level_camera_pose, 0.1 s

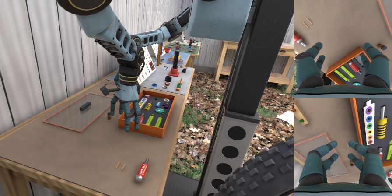R -79 338 810, -8 99 -11, 81 -1 -59, 25, tips 18 -21 131, 19 21 131, -19 21 131, -19 -21 131. L -54 341 546, -6 100 -6, -56 1 83, 98, tips 18 57 131, 19 -57 131, -19 -57 131, -19 57 131. Base. Camera 422, 3 42 91, 100 -8 0
R480584453492599489581499441025t500500500i500500500m500500500r500500500 L486585386494600494444501583098t500500500i500500500m500500500r500500500 B500500500

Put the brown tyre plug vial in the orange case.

R473585433492599489581500441025 L497585366513599502483501599098m500499499r500501500
